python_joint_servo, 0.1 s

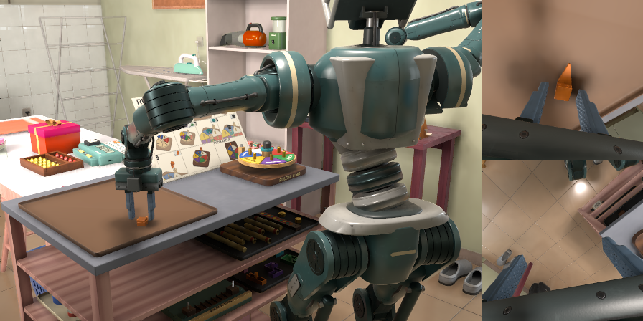R joints -20 128 30 129 122 -72 51, 330 -254 249, 0 0 -100, 0 100 0, 110. L joints 87 123 -111 115 -99 68 -30, 168 552 32, -1 0 -100, -39 -92 0, 41. Torso joints 361. Base. Camera -1065 612 530, 93 -25 -28, -26 -97 -1
right.servo_j([-0.345, 2.238, 0.529, 2.250, 2.128, -1.263, 0.883])
right.gripper.move(0.110)
left.servo_j([1.517, 2.142, -1.943, 1.999, -1.726, 1.193, -0.517])
left.gripper.move(0.041)
torso.move(0.361)
base.move(0.000, 0.000, 0.000)

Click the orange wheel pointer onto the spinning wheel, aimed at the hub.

left.servo_j([1.516, 2.133, -1.976, 1.987, -1.734, 1.151, -0.517])
